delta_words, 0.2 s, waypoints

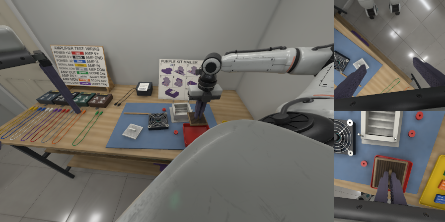R 157 402 399, 0 100 1, 100 0 4, 7. L -280 186 161, 0 100 0, -69 0 -73, 128. Base. Head -47 43. Camera 549, 0 68 73, 100 0 0

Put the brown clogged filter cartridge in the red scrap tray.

R right 11 down 23 near 29 tipnear 1 cw 1 close 7 L right 0 tipaway 0 B500500500
